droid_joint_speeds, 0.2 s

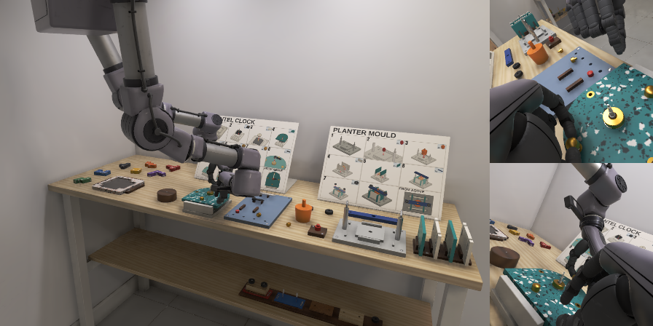R joints -1 -3 72 69 -69 -88, 359 -26 76, 0 54 -84, 41 77 49, 3, tips 15 33 124, 22 60 126, 5 43 74, -11 40 66, -27 38 59. L joints 15 -7 60 29 -70 -72, 438 109 52, -16 -1 -99, -39 92 5, 3, tips 16 -32 109, 22 -57 109, 5 -44 66, -12 -41 59, -28 -39 53. Torso joints 790. Base. Camera -205 -932 511, 57 77 -28, 81 -59 2

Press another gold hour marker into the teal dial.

[0.07, -0.01, -0.22, 0.23, 0.02, -0.13, 0.99, 0.000, 0.009, 0.000, 0.000, -0.013, 0.001, 0.000, 0.000, 0.000, 0.000, 0.000, 0.000, 0.000, 0.000, 0.000, 0.00, 0.00, 0.00, 0.00, 0.00, 0.00, 1.00, 0.000, 0.000, 0.000, 0.000, 0.000, 0.000, 0.000, 0.000, 0.000, 0.000, 0.000, 0.000, 0.000, 0.000, 0.000, 0.000, 0.000, 0.000, 0.00]
